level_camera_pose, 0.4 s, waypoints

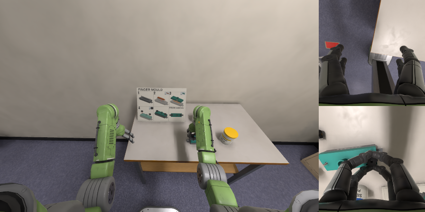R 245 691 429, 0 100 0, -99 0 12, 0, tips 21 -4 144, 18 6 145, -18 7 145, -18 -3 144. L -244 612 353, 0 100 0, 99 0 14, 126, tips 18 74 147, 18 -74 147, -18 -74 147, -18 74 147. Base. Camera 750, 0 67 74, 100 0 0
R561673357500600500401500512000t500500500i500500500m500500500r500500500 L439653338500600500599500514126t500500500i500500500m500500500r500500500 B500500500

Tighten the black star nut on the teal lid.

R561672357500600500451500587001t497519488i500470479m500468479r500529479
